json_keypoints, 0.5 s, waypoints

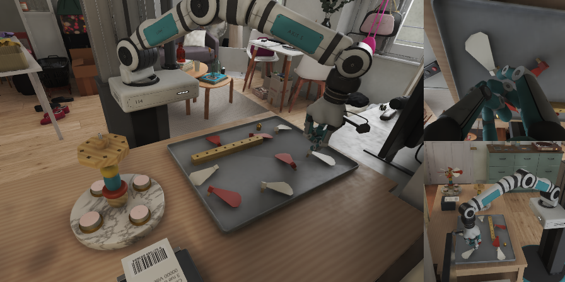R 661 317 57, -13 0 -99, -79 -61 10, 23, tips 0 28 100, 19 -6 147, 5 -14 121, -4 -16 119, -20 -7 147. Base. Camera 959 -258 431, -68 47 -56, 55 83 3
{"arm": {"points": [676.4, 317.9, 176.5, 677.9, 330.5, 55.2, 643.9, 304.2, 59.7], "thumb": [0.0, 28.1, 100.1], "index": [19.4, -6.3, 146.6], "middle": [5.0, -13.6, 120.6], "ring": [-4.2, -15.5, 119.4], "little": [-19.7, -6.5, 146.6]}, "base": [0.0, 0.0, 0.000]}

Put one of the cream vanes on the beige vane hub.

{"arm": {"points": [677.7, 314.7, 149.4, 682.0, 331.2, 27.8, 641.2, 300.1, 33.1], "thumb": [0.0, 28.3, 100.0], "index": [19.0, -6.3, 146.4], "middle": [-12.2, -17.2, 98.7], "ring": [12.6, -18.2, 98.4], "little": [-19.1, -6.7, 146.5]}}
